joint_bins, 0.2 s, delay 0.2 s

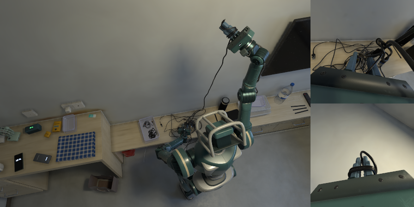R joints 153 5 -22 28 50 -63 -75, 367 -126 1364, 80 46 39, -24 -35 91, 9. L joints 37 13 -97 70 -35 -34 98, 457 -59 178, 69 -48 -53, -57 -82 1, 30. Torso joints 405. Base. Camera -215 414 1998, 48 -15 -86, -40 -91 -7

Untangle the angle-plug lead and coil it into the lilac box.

128 128 128 128 128 128 128 0 128 128 128 128 128 128 128 69 128 128 128 128
